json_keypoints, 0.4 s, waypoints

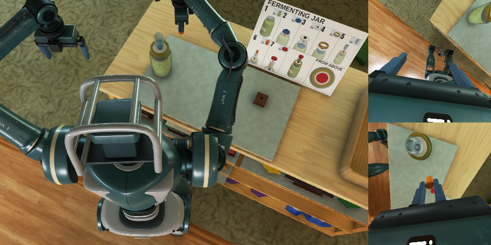R 577 -131 294, 1 1 -100, 100 6 1, 21. L 352 222 418, 0 0 -100, 0 -100 0, 110. Base. Camera -239 -152 1292, 39 0 -92, 2 -100 0
{"right": {"points": [576.1, -131.8, 413.6, 556.7, -131.9, 293.4, 597.6, -129.4, 293.8]}, "left": {"points": [352.4, 222.4, 537.9, 352.6, 157.5, 417.9, 352.3, 287.5, 418.0]}, "base": [0.0, 0.0, 0.000]}

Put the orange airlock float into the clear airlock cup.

{"right": {"points": [556.4, -55.6, 436.3, 541.7, -55.3, 316.1, 572.9, -53.3, 316.4]}, "left": {"points": [352.4, 222.6, 537.9, 352.6, 157.6, 417.9, 352.4, 287.6, 417.9]}, "base": [-0.2, 0.1, 0.000]}
